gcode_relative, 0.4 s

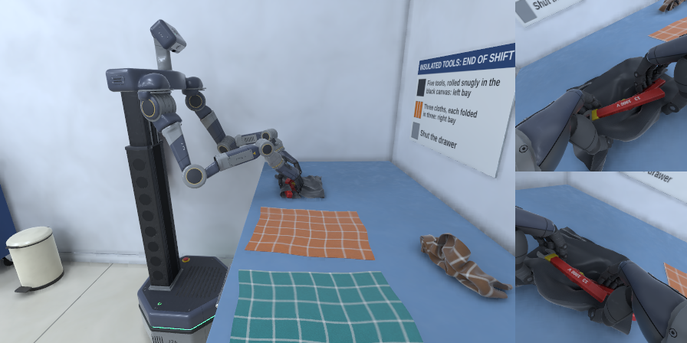R 576 -61 844, -7 29 -95, 100 6 -5, 51, tips 15 14 124, 22 77 125, 3 82 126, -12 83 122, -27 88 109. L 575 60 844, -7 -29 -95, -100 5 5, 47, tips 15 -16 124, 21 -78 126, 4 -78 125, -13 -78 122, -27 -80 109. Base. Camera 587 -1226 1282, -12 95 -30, 99 12 -4

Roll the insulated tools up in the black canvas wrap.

T1 G91 G1 X1.4 Y0.3 Z3.7 A-0.2 B7.8 C0.1 S34.8
T1 M100 (thumb) -0.9 -10.0 2.0
T1 M100 (index) -0.7 4.3 1.0
T1 M100 (middle) 0.7 1.3 0.3
T1 M100 (ring) -0.1 1.5 0.1
T1 M100 (little) 0.2 -1.2 0.0
T2 G91 G1 X0.7 Y-0.1 Z4.6 A0.1 B7.7 C0.0 S46.1
